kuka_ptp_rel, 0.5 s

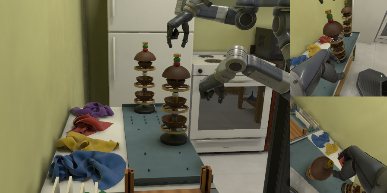R joints 13 101 -76 97 67 -91 71, 470 41 439, 0 0 -100, 98 21 0, 25, tips 15 19 124, 15 75 125, 6 43 74, -10 40 66, -21 39 60. L joints 85 38 -72 108 81 -96 -22, 354 218 253, -29 -31 -91, -72 70 0, 19, tips 15 -23 125, 16 -71 125, 6 -43 74, -10 -40 66, -22 -39 60. Torso joints 735. Base. Camera 747 1347 601, -11 -95 -28, -99 11 1

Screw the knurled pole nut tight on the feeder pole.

R: PTP_REL {A1 19.45, A2 -4.28, A3 5.58, A4 9.38, A5 4.81, A6 5.63, A7 -17.09}
R: GRIP(26.1)
L: PTP_REL {A1 0.19, A2 -0.08, A3 -0.04, A4 -0.21, A5 0.01, A6 -0.04, A7 -0.35}
L: GRIP(19.3)
